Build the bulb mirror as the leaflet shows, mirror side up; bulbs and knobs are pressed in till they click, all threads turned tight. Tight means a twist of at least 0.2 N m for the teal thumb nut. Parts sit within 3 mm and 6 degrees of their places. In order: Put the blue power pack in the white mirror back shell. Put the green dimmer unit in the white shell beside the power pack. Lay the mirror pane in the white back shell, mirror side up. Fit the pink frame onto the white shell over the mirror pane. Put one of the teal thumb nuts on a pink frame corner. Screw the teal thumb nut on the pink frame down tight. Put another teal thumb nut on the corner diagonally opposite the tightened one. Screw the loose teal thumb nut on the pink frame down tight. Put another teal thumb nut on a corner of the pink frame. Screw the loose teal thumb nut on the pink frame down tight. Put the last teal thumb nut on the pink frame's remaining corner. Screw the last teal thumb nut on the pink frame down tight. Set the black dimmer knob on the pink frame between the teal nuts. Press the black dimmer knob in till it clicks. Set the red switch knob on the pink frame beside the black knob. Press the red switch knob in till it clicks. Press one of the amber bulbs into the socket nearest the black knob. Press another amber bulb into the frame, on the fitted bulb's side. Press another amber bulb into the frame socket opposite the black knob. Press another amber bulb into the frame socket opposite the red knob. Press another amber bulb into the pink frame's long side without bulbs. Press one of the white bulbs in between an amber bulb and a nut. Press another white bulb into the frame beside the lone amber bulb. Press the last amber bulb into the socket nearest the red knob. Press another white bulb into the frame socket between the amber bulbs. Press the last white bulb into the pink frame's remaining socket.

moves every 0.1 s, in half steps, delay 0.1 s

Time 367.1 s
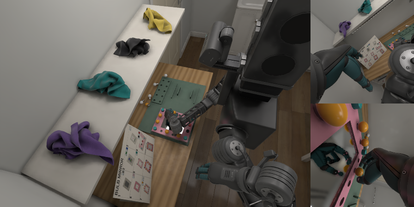C557 R506795418543560567415502553039t514520624i525574626m506573626r490542558e579761425 L538668280500600500593500464096t515512623i521394624m504394625r487393622e584697231

Rt501500500i499499500r500499505
Rr500498504
Rr500499503
hold
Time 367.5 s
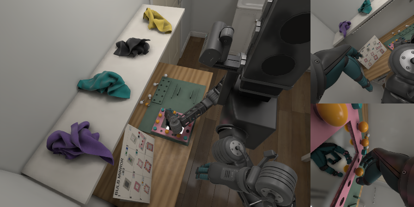C557 R506795418543560567415502553042t515518624i524576625m506575626r490541565e579761425 L538668280500600500593500464096t515512623i521394624m504394625r487393622e584697231

R493488492
R482468479497500499500e488498472
R461462497485498499500e483496487
R442472545464492500500e487496524
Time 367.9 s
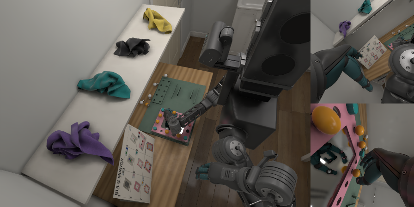C557 R503791415544561566415504552042t515518624i524575625m506575625r490540566e578761423 L538668280500600500593500464096t515512623i521394624m504394625r487393622e584697231

R427482592448488502500e489492564
R421490611437486504500e492490573
R419494617436484506500e489486576
R420496619437480508500e482472598
